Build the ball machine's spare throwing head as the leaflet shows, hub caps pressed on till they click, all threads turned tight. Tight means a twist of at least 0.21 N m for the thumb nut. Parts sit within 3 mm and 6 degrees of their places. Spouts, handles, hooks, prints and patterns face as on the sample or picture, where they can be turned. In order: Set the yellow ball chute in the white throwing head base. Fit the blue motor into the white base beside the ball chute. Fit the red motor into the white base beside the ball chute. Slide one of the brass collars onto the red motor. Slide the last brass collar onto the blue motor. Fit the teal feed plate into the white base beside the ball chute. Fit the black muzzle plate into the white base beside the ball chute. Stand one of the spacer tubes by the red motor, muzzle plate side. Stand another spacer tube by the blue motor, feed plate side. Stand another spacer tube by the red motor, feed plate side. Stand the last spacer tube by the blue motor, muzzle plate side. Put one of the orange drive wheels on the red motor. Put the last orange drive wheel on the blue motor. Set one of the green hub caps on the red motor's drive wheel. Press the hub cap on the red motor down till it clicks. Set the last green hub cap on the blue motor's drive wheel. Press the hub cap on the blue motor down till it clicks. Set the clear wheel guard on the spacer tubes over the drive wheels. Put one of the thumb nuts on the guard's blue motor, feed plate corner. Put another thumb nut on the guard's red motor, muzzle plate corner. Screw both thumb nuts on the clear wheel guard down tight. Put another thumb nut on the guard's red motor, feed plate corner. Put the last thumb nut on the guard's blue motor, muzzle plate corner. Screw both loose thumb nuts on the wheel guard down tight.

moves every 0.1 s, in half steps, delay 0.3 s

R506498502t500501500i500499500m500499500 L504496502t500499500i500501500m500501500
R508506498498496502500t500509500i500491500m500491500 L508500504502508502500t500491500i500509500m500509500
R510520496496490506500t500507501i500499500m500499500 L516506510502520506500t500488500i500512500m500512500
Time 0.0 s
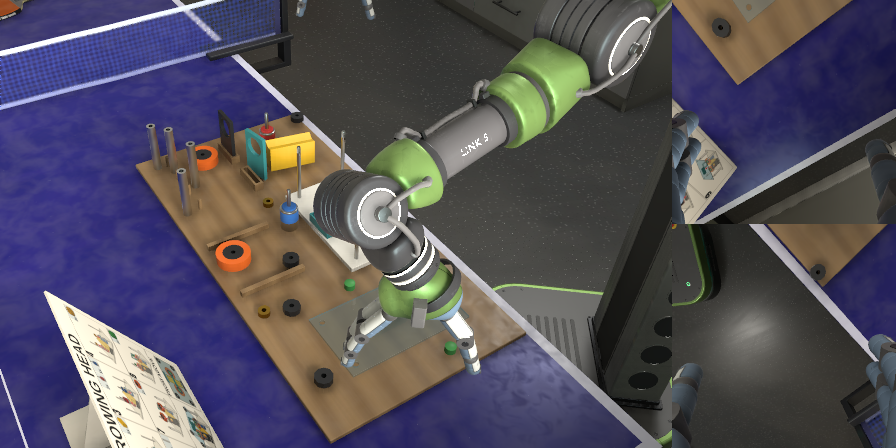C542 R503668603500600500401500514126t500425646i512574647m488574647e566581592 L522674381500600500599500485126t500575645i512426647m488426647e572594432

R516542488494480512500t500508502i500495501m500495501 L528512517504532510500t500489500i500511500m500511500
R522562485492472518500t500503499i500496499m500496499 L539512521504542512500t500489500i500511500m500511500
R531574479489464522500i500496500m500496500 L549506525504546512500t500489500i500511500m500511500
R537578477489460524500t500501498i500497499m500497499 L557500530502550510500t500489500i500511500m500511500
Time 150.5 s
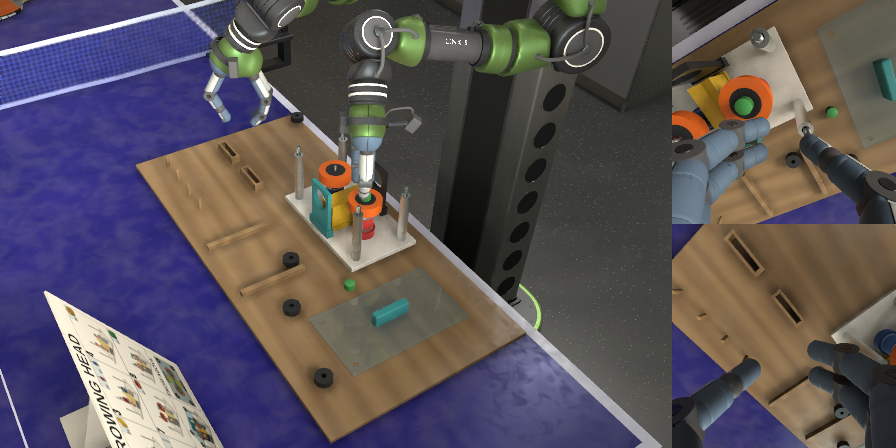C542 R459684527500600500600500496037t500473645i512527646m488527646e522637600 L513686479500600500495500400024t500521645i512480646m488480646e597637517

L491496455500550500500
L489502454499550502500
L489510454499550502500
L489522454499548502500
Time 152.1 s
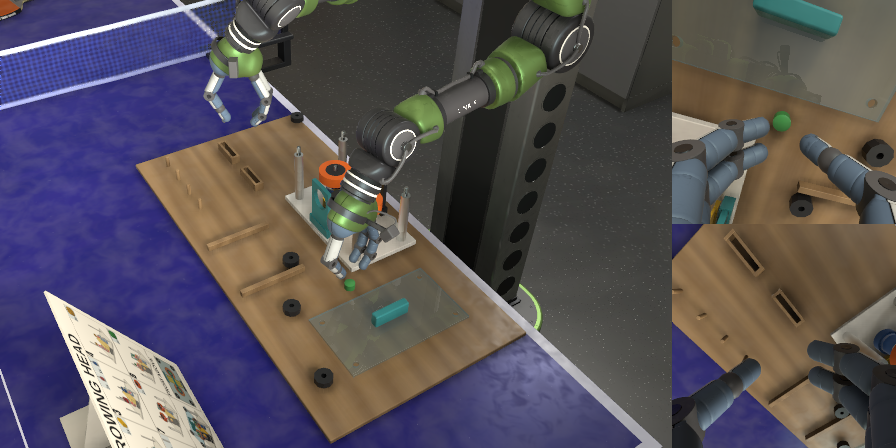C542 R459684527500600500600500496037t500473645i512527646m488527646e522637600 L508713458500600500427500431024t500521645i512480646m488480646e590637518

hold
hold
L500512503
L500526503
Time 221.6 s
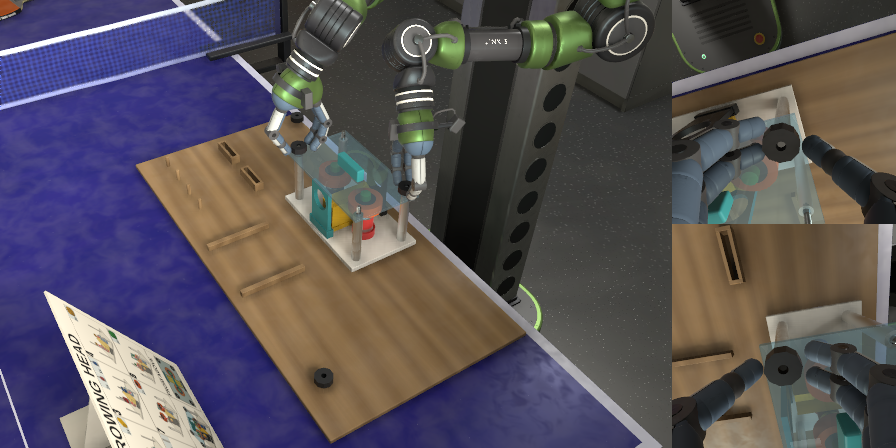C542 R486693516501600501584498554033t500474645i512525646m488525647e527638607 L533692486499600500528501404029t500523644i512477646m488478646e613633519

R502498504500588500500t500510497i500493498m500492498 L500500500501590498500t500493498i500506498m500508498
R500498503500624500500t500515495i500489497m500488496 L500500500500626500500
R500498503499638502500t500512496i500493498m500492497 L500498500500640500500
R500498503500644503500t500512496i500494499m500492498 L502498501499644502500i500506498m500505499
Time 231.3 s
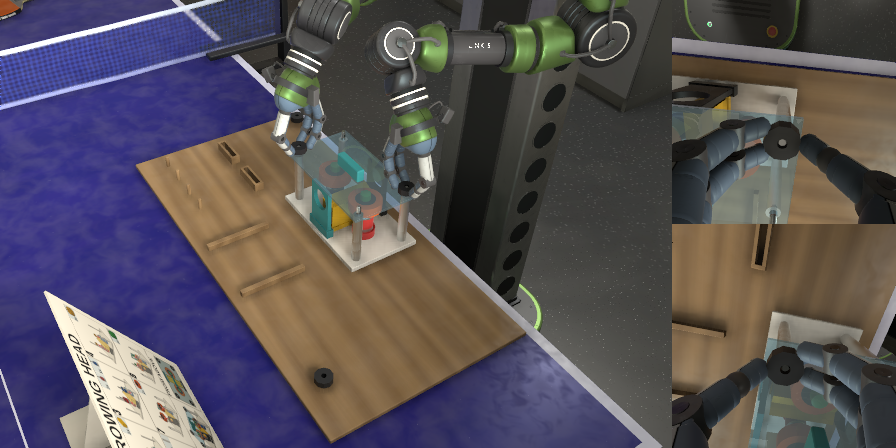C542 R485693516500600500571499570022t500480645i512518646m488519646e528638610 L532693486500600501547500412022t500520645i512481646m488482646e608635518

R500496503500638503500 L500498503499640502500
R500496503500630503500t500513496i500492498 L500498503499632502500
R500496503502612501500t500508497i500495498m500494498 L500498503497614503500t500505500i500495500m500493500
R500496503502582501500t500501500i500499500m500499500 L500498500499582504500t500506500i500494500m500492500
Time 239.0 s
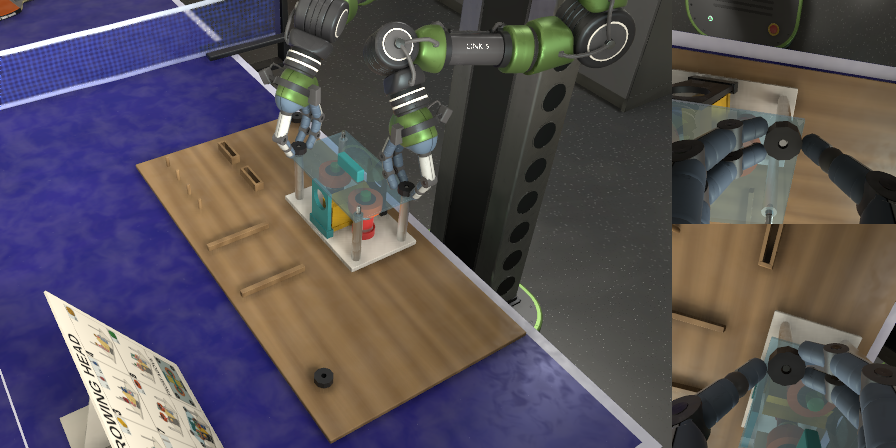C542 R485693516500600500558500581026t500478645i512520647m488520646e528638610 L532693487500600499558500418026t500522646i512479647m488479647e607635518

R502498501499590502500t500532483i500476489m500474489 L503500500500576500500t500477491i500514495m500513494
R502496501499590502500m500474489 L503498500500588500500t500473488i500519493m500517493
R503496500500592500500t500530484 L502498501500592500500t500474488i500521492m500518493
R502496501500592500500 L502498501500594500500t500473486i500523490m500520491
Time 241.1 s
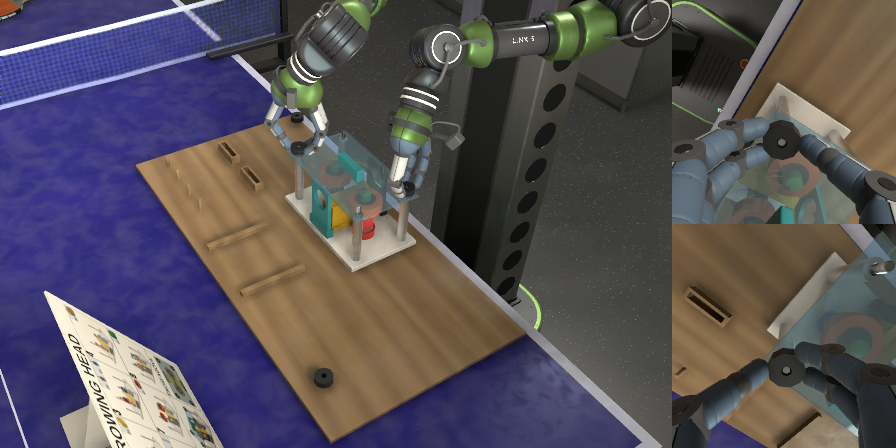C542 R485693517500600500598500480023t500480644i512517646m488521646e524637597 L532693487500600500450500413023t500520645i512479647m488482647e624629524

R498498499500500500500t500499500i500504500 Lm500493500
R500496500 L502496501t500503501m500496500
R500484503t500499500i500504500m500501500 L500484503i500499500
R501470508t500498501 L498468496500498500500i500499500
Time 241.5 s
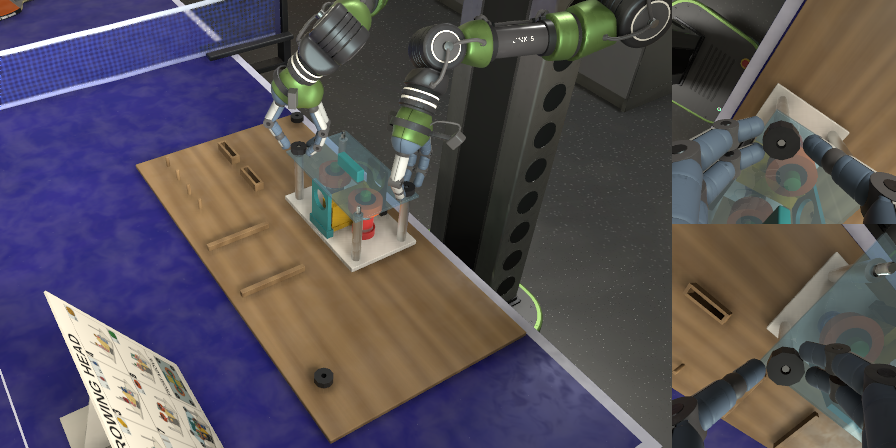C542 R485693516500600500598500482029t500477644i512521646m488525647e524637597 L532692486500600500451500413032t500525645i512475647m488476647e624629524

R499460536500496500500t500497501i500503501m500501500 L486452473500494500500t500501500
R499464570500490500500t500497501 L473450443500488500500
R497492602500484500500 L459474413500482500500
R496522622500480500500i500501500 L448506391500478500500
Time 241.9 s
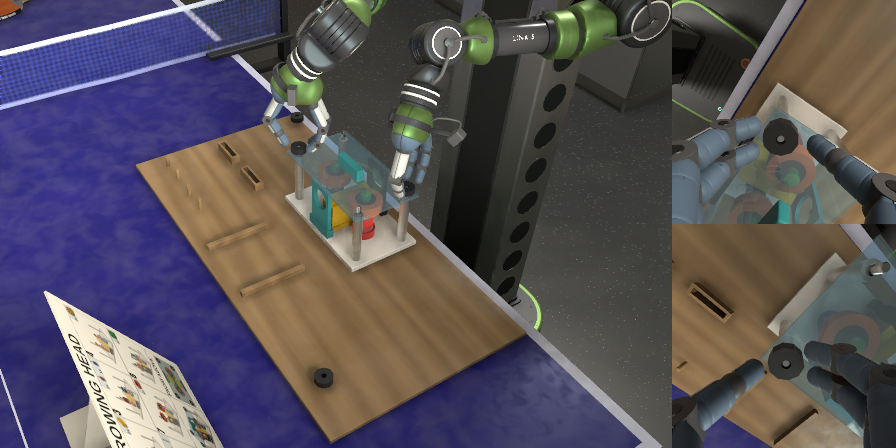C542 R485690517500600500598500482033t500475645i512524646m488526647e524637597 L532690486500600500452500412036t500527646i512474647m488474647e624629524

R495548632500480500500 L443534378500476500500
R494558637500478500500 L443550373497474500500
R494562637500478500500 L444556371497474500500
R497562636500478500500 L444558371497474500500
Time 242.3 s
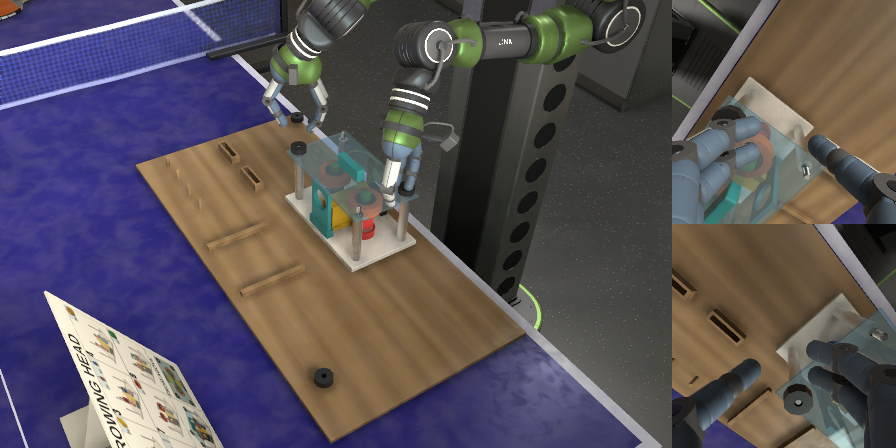C542 R484689532500600500599500490036t500473645i512526647m488526647e527638609 L526687473500600501460501408037t500528645i512474647m488474647e613633526

R497562636500480500500 L444558371499474502500
R497564636499480502500 L441558371500474500500
R498564635499480502500 L441556371500474500500
R498562632500480503500 L441556371497474500500
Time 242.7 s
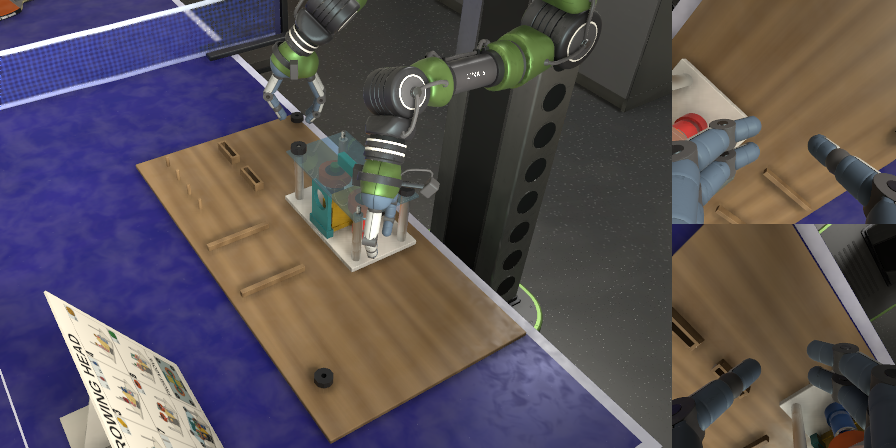C542 R483699553501600500600499502036t500473645i512526646m488526647e536635628 L516696453500600500473500404037t500528645i512474647m488474647e594637520

R498554619500482503500 L446556373497474500500
R499546604500484503500 L446556375497476500500
R501536579499488502500 L451550388499478502500
R499526557500490500500 L457542403499480502500
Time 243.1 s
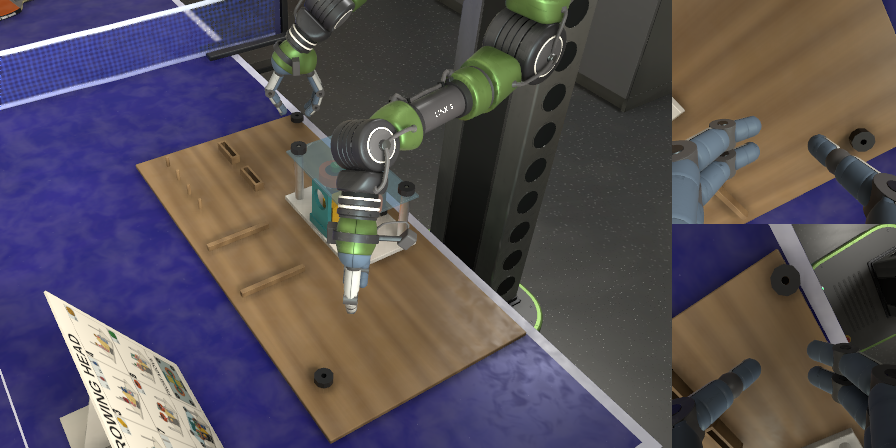C542 R482709574501600500599499513036t500473645i512526646m488526647e551629639 L507705432500600501487501401037t500528645i512474647m488474647e576637507

R500516534 L467532427499486502500
L477522449498490499500
L489512473498494499500
L495504488
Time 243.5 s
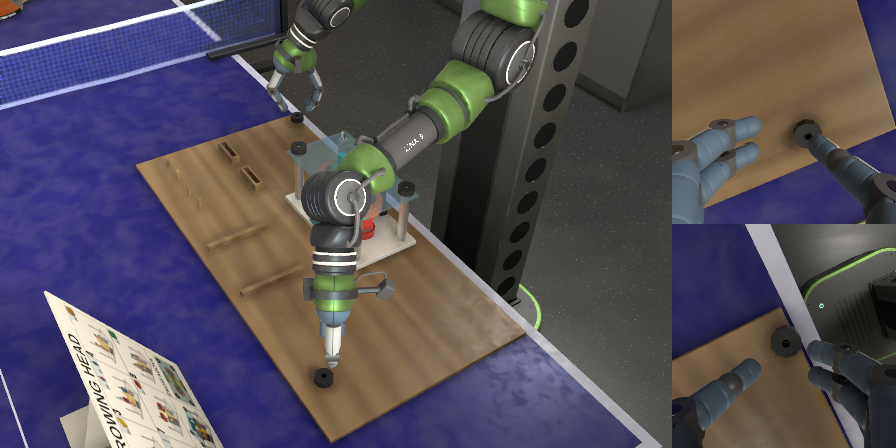C542 R482715586501600500598499520036t500473645i512526646m488526647e565625634 L499713415500600501499501400037t500528645i512474647m488474647e560631491

hold
hold
hold
hold
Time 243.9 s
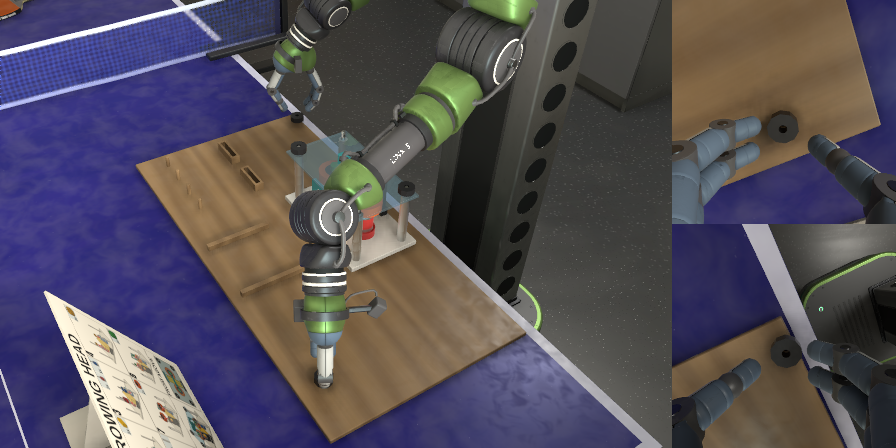C542 R482715587501600500598499520036t500473645i512526646m488526647e567625632 L497715410500600500503500400037t500528645i512474647m488474647e554627483

hold
R502512501 L502512501
R502526501 L502524501
R502534501 L502534501
R502536501t500504500i500496500m500496500 L500534500t500496500i500504500m500504500
R502526501i500495500m500495500 L502526501t500495500i500505500m500505500
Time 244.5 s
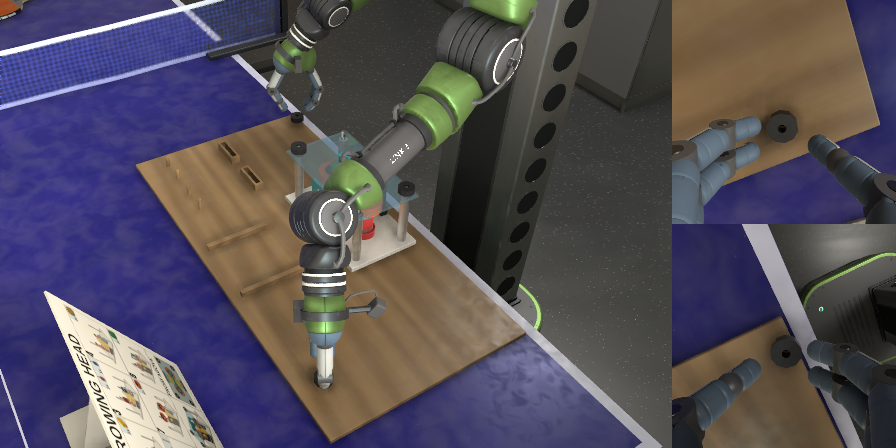C542 R482716587501600500598499520036t500473645i512526646m488526647e567625632 L497716409500600500503500400037t500528645i512474647m488474647e553627483

R502518501t500504500m500495500 L502516501t500495500i500505500m500505500
Rt500504500i500495500m500495500 L502506501t500495500i500505500m500505500
Rt500504500i500496500m500496500 Lt500499500i500501500m500501500
Rt500504499i500497499m500497499 Lt500493498i500505499m500505499
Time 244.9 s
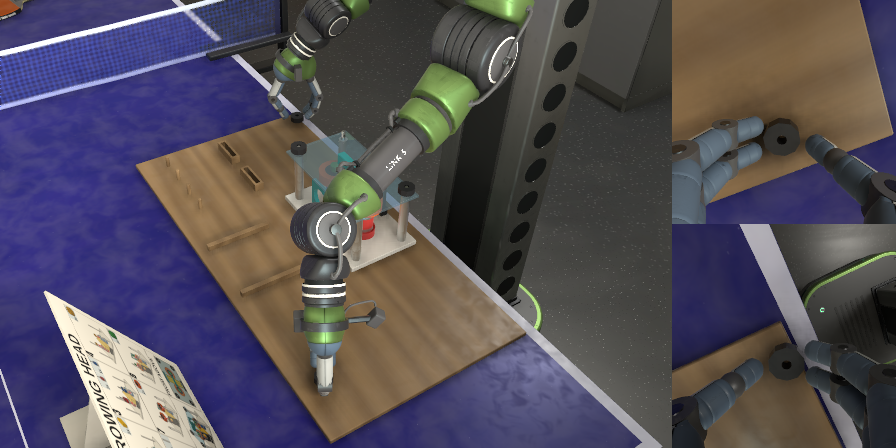C542 R482721587501600500598499520031t500476645i512524646m488523647e565626631 L497721409500600500503500400032t500525645i512476647m488476647e551625480

Rt500510496i500493497m500493497 Lt500488496i500510497m500509497
Rt500516494i500488496m500488496 Lt500491497i500507498m500507498
Rt500515494m500488496 Lt500491497i500508497m500508497
Ri500488496m500487496 Lt500491497i500509497
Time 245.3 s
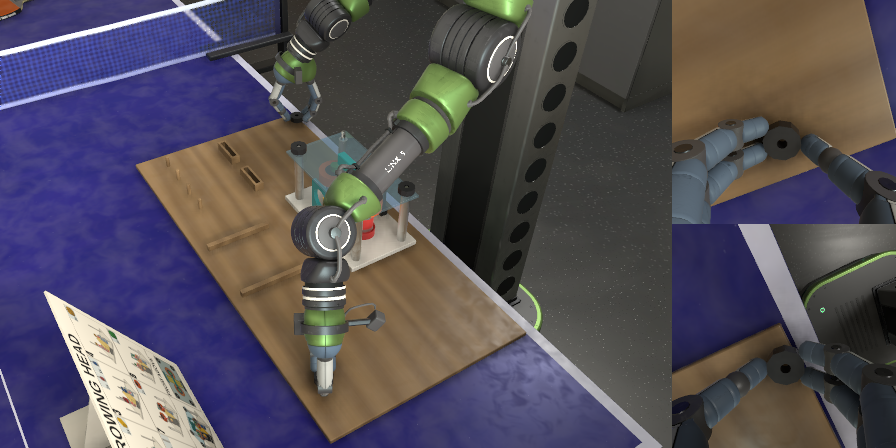C542 R482722587501600500598499520024t500479645i512520647m488520647e565627631 L497722409500600500503500400024t500521645i512480647m488480647e550624480

Lt500489496i500510497m500509497
R502496501 L502496501i500510497m500509497
R502484501 L502484501t500488496
R504466495500498503500 L502466507i500511497m500510497
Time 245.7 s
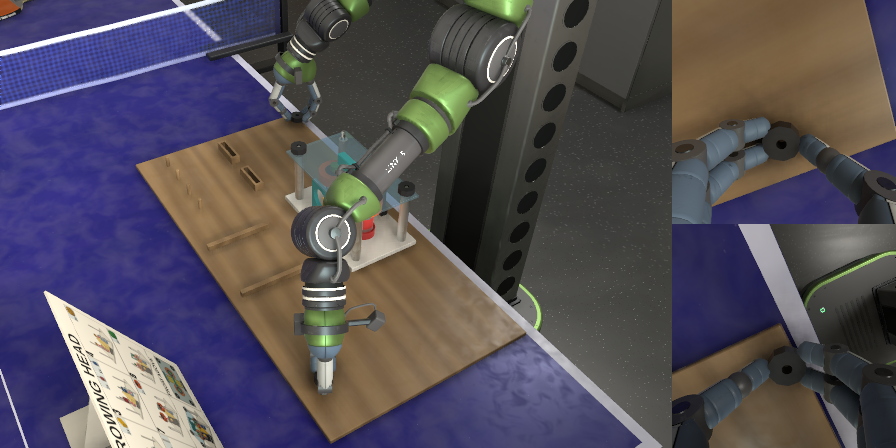C542 R482722587501600500598499520021t500481644i512519646m488519646e565627631 L497722409500600500503500400021t500519645i512481646m488481646e550624480

R512440476500490500500 L506440526500494500500
R522420453500478500500 L511420552500488500500
R532416425500466497500 L520416585502482501500t500487496i500512496m500511497
R542422404500456497500 L527418610502476501500t500486494i500513495m500512496
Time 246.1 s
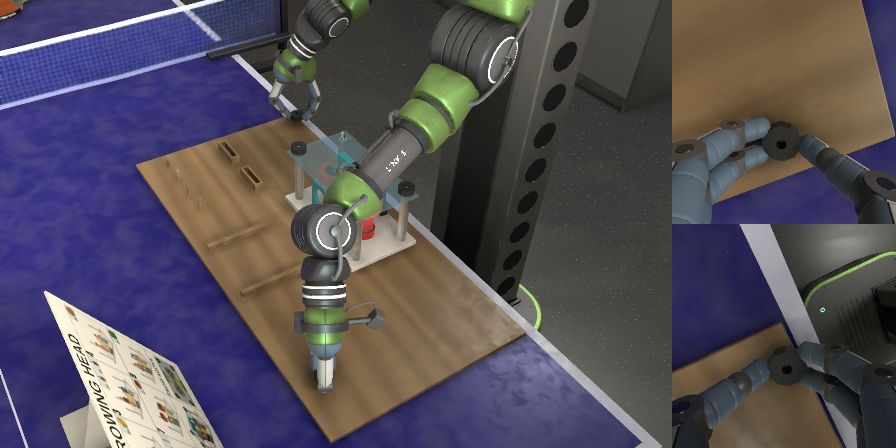C542 R482720587500600500598500521021t500481644i512519646m488519646e565626631 L497721410500600500503500400021t500519645i512481646m488481646e551625481

R548430391500452497500 L530426625503474500500
R550434385500448497500 L532430632501472498500t500486495
R550434382500448497500 L531434634501470498500
R551434381500448497500 L532434635503470500500
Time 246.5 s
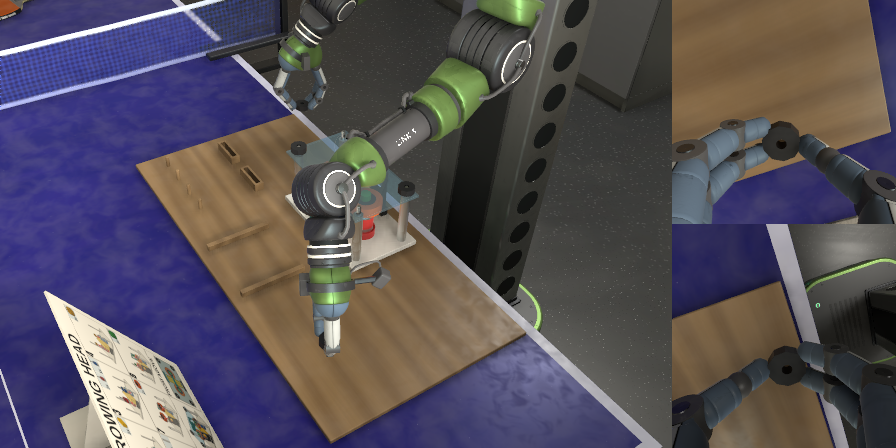C542 R486708577501600500594499535021t500481644i512519646m488519646e561625641 L499708420500600500511500401021t500519645i512481646m488482646e560632492

R551434381500448497500 L532434635503470500500
R553436382500448497500 L534434633504470498500
R551436384500448497500 L532434632504470498500
R552440387501448496500 L532438629504472498500
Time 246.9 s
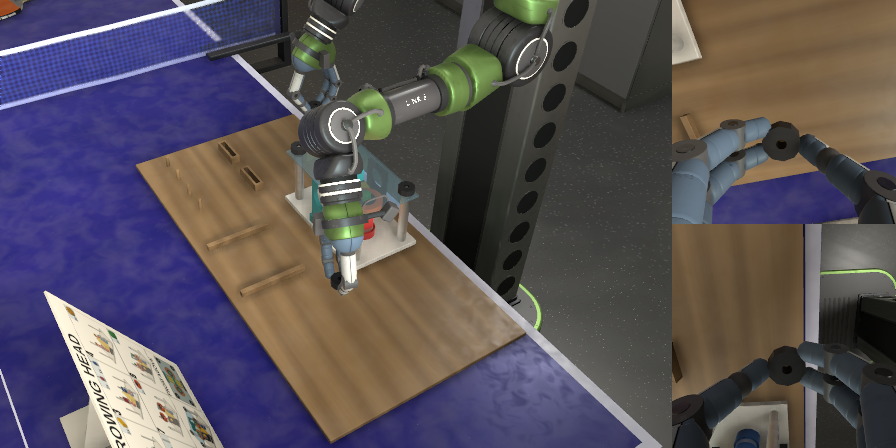C542 R493698559501600501581498559021t500481644i512519646m488519646e546628645 L503698440500600500526500403021t500519644i512481646m488482646e571636505

R547456395501452498500 L528458615503474500500
R539478410501458498500 L525484597503478500500
R528504440501472498500 L517508564
R516518466 L509522536
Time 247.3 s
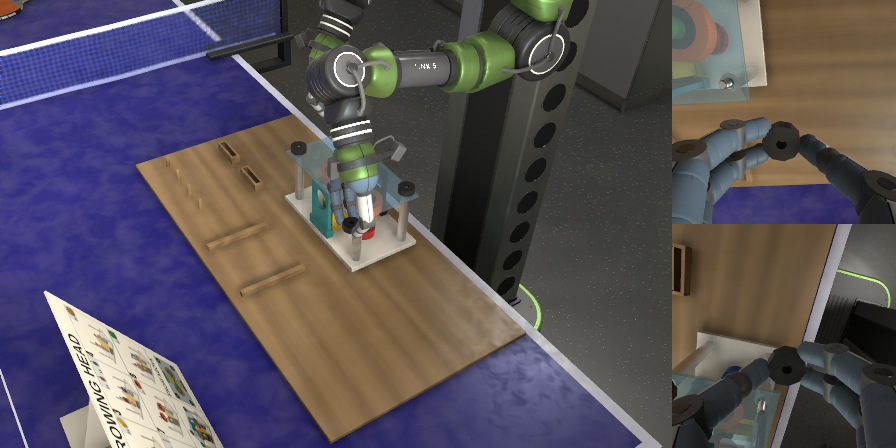C542 R501688541502600502561497579021t500481644i512519646m488519646e535633636 L508688461500600502541501409021t500519644i512481646m488482646e580637511

R508520488 L505520515
hold
L502504504
hold
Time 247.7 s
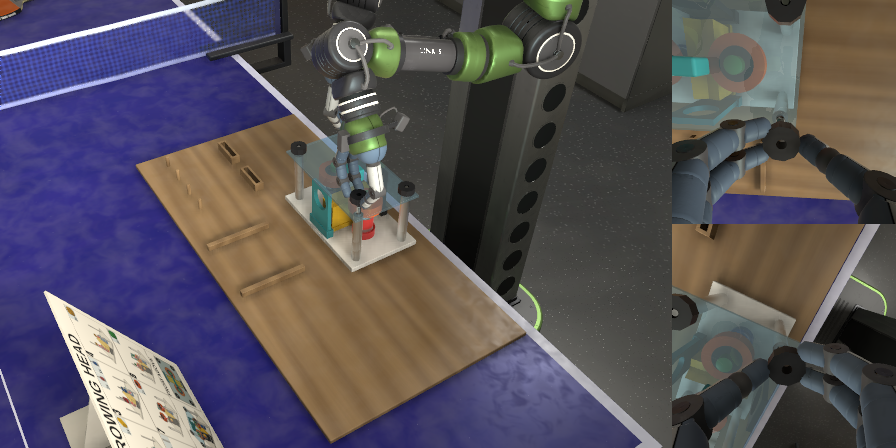C542 R506686530502600504546496589021t500481644i512519646m488519646e531636627 L511686472499600502549502413021t500519644i512481646m488482646e585638514

R502500501 L502500501
hold
hold
hold
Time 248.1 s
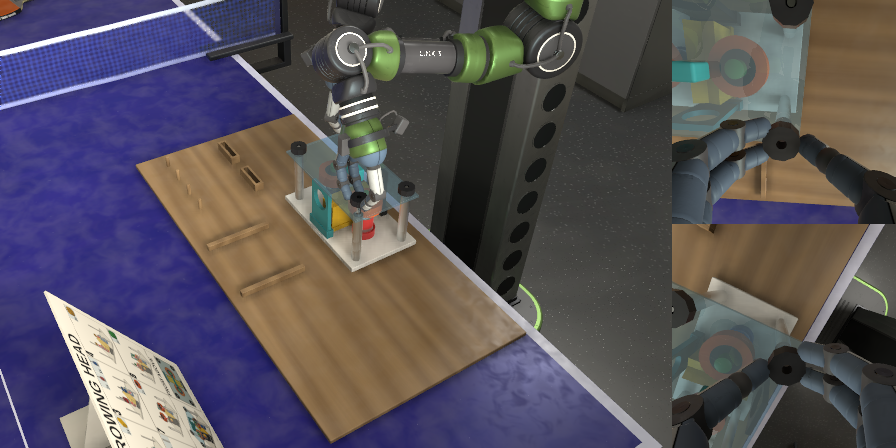C542 R506688529502600503545496589021t500481644i512519646m488519646e531636627 L511688474500600503549503413021t500519644i512481646m488482646e585638514

hold
R503498500
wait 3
R500502500 L503500500
R500504500498498499500 L503502500502500501500
R500506500 L503506500
R502508501 L502508501
R502510501 L502508501
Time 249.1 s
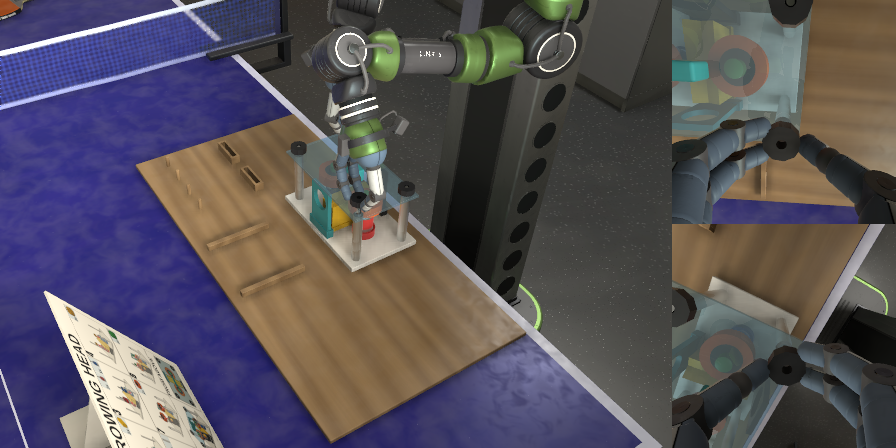C542 R506688529502600503545496589021t500481644i512519646m488519646e531636627 L511688473500600503549503413021t500519644i512481646m488482646e585638514

R502510501 L502508501
L502506501
hold
Rt500513496i500487496m500486495
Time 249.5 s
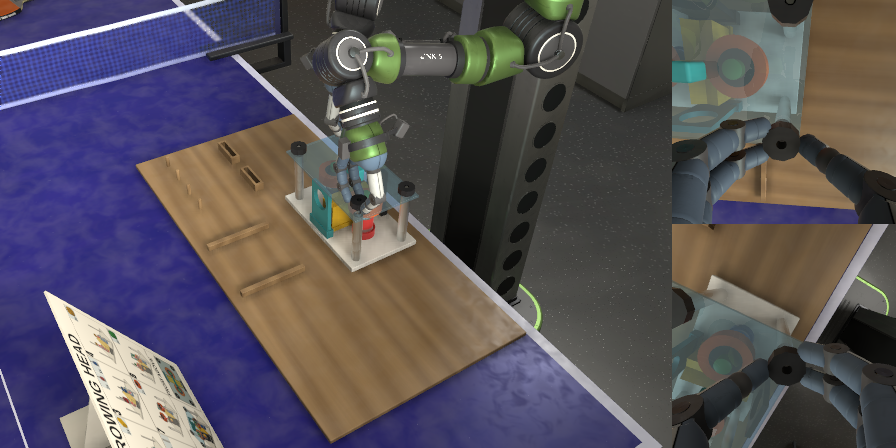C542 R506690528503600503544496590021t500481644i512519646m488519646e531636627 L511690473499600504549503413021t500519644i512481646m488482646e585638514

hold
hold
R503504500 L502502501
R503508500 L502506501
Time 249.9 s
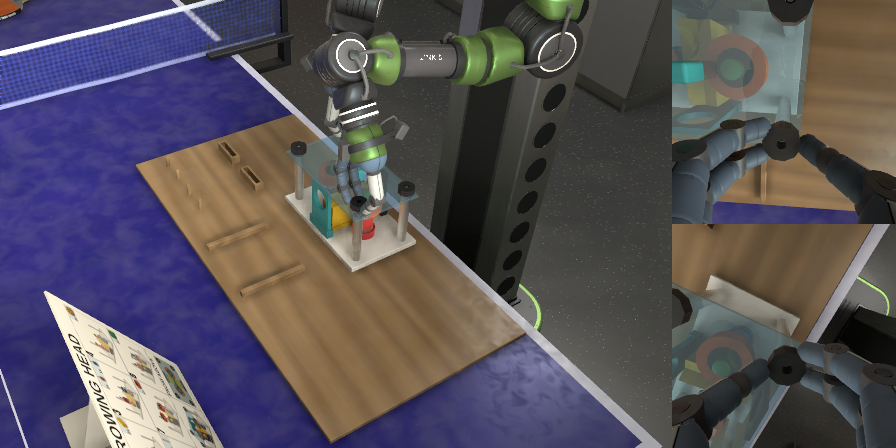C542 R506691528503600503544496590021t500481644i512519646m488519646e531636627 L511691473499600504549503413021t500519644i512481646m488482646e585638514

R503510500 L502508501
R502508501 L502508501
L502506501
hold
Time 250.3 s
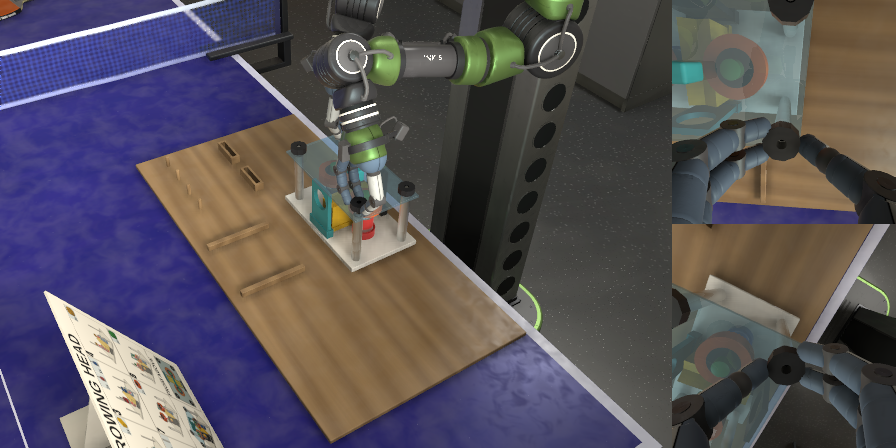C542 R506691529503600503544496590021t500481644i512519646m488519646e531636627 L511691473499600503549503413021t500519644i512481646m488482646e585638514

hold
R502502501500540503500t500512496i500489496m500488496 L502500501499534502500t500488496i500511496m500510496
R502500501502580504500t500509497i500491497m500490496 L502500501496570502500t500491497i500509497m500508497
R500500503500616506500t500508498i500492497m500491497 L502500501496602502500t500493498i500508498m500506498
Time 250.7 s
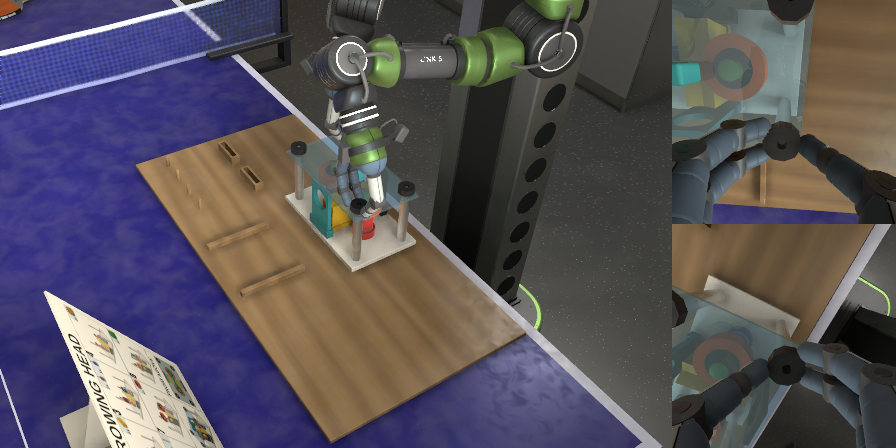C542 R506692529503600503544496590021t500481644i512519646m488519646e531636627 L511692474499600503549503413021t500519645i512481646m488482646e585638514

R500500503498634506500t500508498i500493498 L502500501494618500500i500507498
R500500503496644507500 L502500501494626500500t500494499
R500500503498648509500m500492497 L502500501496630502500m500505499
R502500501499648507500m500493498 L502500501496630502500i500506498
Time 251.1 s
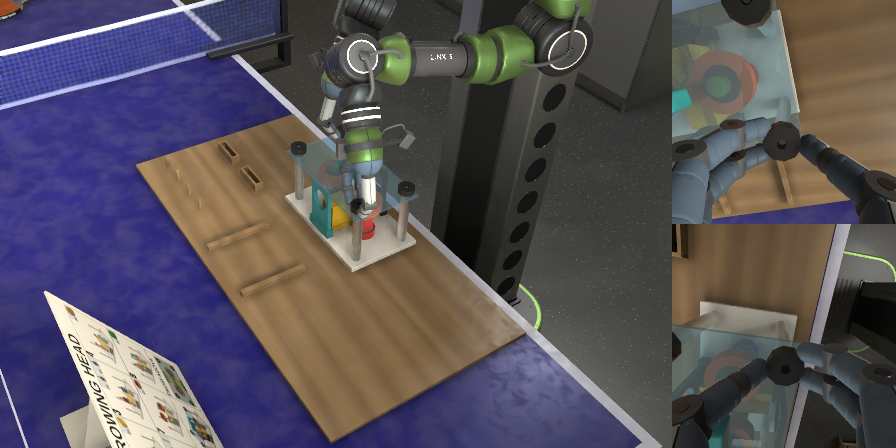C542 R506692529503600503569496572021t500480645i512518646m488518646e529636625 L511692474500600503524503403021t500520645i512481646m488482646e590637515

R502500501500646506500t500507498i500495498m500494498 L500500500497628503500t500494499i500505499m500504499
R500500503502618504500t500503499i500498499m500497499 L500500500497604503500t500498499i500502499m500502499
R499500502502578501500t500499500i500501500m500501500 L500500500497570503500t500500499i500499500m500499500
R500500500502512501500t500498500i500502500m500502500 L501500498497508503500t500502500i500498500m500498500
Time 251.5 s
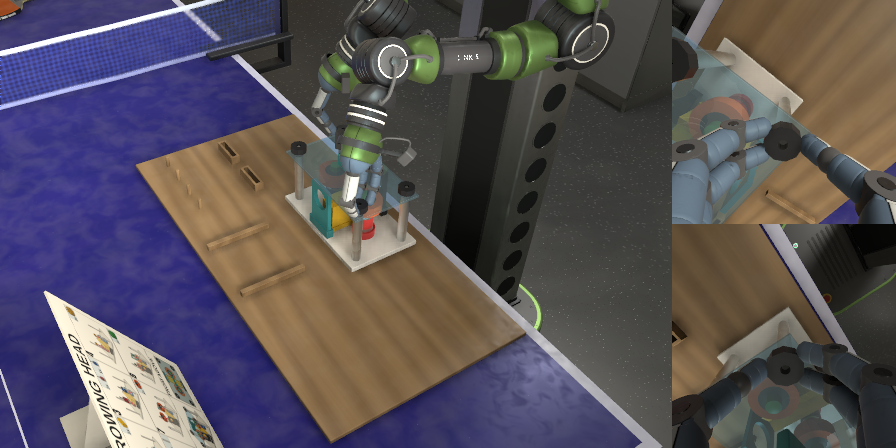C542 R506692529501600500600499494022t500480645i512518646m488518646e527637616 L511692474501600501450502413022t500521645i512482646m488482646e599636519

R500500500500450500500t500497500i500503500m500503500 L503500500499448502500t500503500i500497500m500497500
R500500500500400500500t500497500i500503500m500503500 L503500500500398500500t500504500i500496500m500496500
R500500500500370500500i500503500 L502500501500370500500m500496500
R502498501500356500500t500498500m500502500 L500498500499356502500
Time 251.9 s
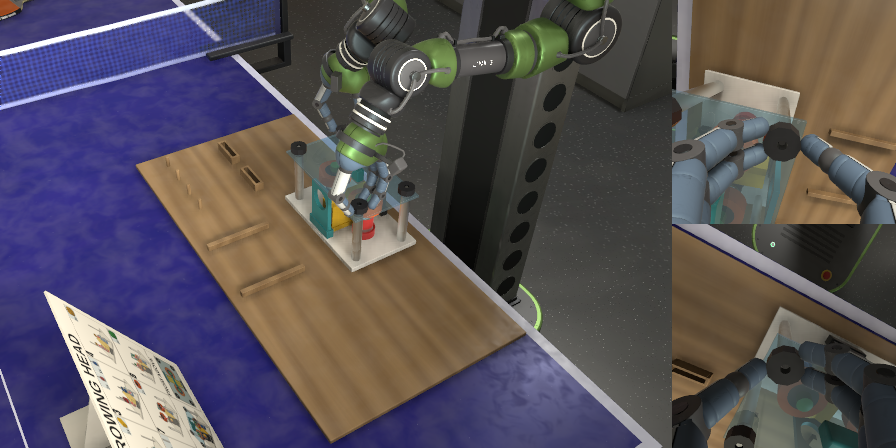C542 R506692529500600500590500456025t500478645i512520646m488520646e527638608 L511692474500600500424500436025t500522645i512480646m488481646e602636522

R502498501499350502500i500502500m500502500 L500496500496350502500m500498500
R502498501499352502500m500502500 L500496500497350500500t500501500i500499500
R500498500497358503500i500502501 L500496500497356500500i500499500
R500498497496372502500t500504501i500497501m500496501 L501498498498370499500t500496500i500504500m500504500
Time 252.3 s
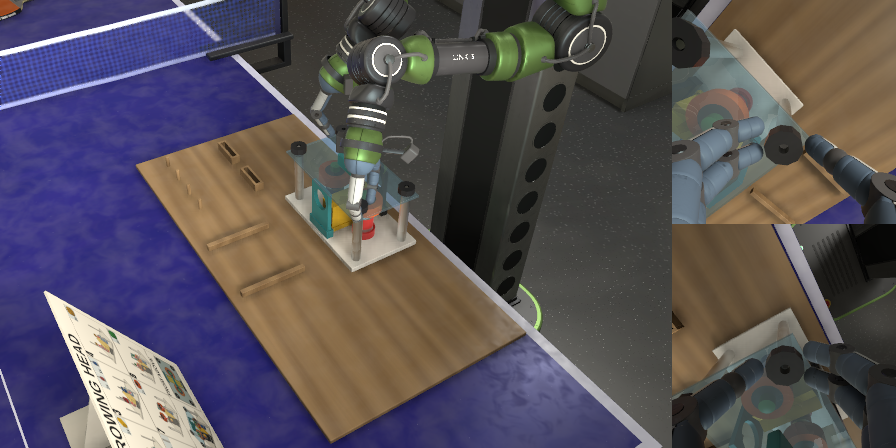C542 R506692529501600501599499515031t500475645i512523646m488523646e527637617 L512692474501600501473502404032t500525645i512476646m488477646e598637518

R498496499496406502500m500496501 L501498498498404499500
R498496499496452502500t500505500i500495500m500496500 L501498498500452497500i500504500m500504500
R500498500499518502500t500505498i500495499m500496499 L502498501501518498500t500499500i500501500m500501500
R502500501500574500500t500502500i500498500m500499500 L502498501500574500500t500492497i500507498m500506498
